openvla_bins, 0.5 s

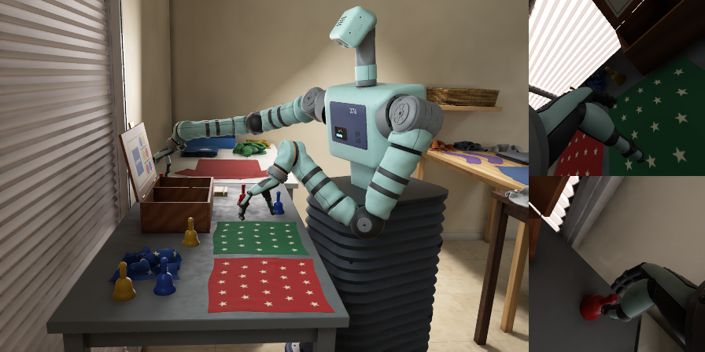R -418 -8 1689, -3 97 24, -100 -1 -9, 29, tips 13 19 104, 18 60 105, 4 60 105. L -20 111 1224, -3 97 23, 91 -7 40, 81, tips 13 10 103, 18 -89 104, 3 -89 105. Base. Camera 478, 3 -97 -24

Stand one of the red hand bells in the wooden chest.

128 133 129 128 128 128 84 128 131 128 128 126 128 128 126 128 128 128 128 128 128 128 255 128 128 128 128 128 128 128 128 128 128 128 128
